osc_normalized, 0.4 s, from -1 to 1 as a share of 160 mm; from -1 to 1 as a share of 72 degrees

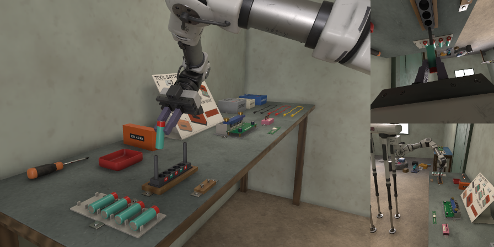R 744 -50 153, 2 76 -65, -100 -2 -5, 20. Base. Camera 320 520 323, 52 -83 -22, -85 -53 -1

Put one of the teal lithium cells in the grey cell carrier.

[-0.004, -0.015, -0.027, -0.001, 0.016, -0.014, 0.81, 0.000, 0.000, 0.000]
